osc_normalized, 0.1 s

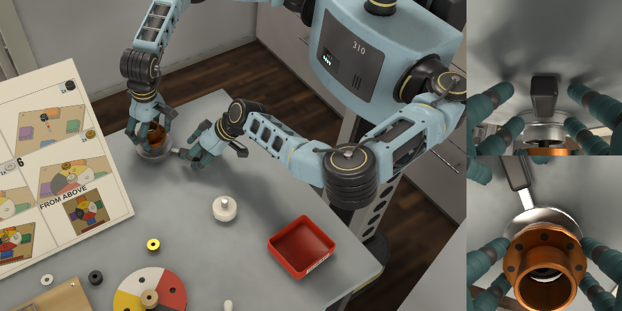R 540 -199 62, 0 0 -100, 90 43 0, 59, tips 19 -37 130, 19 38 131, -19 39 131, -19 -37 131. L 464 -120 26, 41 -45 -79, 74 67 0, 46, tips 18 28 131, 19 -35 131, -19 -27 131, -19 27 131. Camera 796 586 945, -35 -54 -77, -85 52 2

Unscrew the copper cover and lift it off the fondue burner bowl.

[0.000, 0.000, 0.000, 0.000, 0.000, 0.000, 0.21, 0.000, 0.000, 0.000, 0.000, 0.000, 0.000, 0.000, 0.000, 0.000, 0.000, 0.000, 0.000, 0.000, 0.000, 0.000, 0.000, 0.000, 0.000, 0.30, 0.000, 0.000, 0.000, 0.000, 0.000, 0.000, 0.000, 0.000, 0.000, 0.000, 0.000, 0.000]
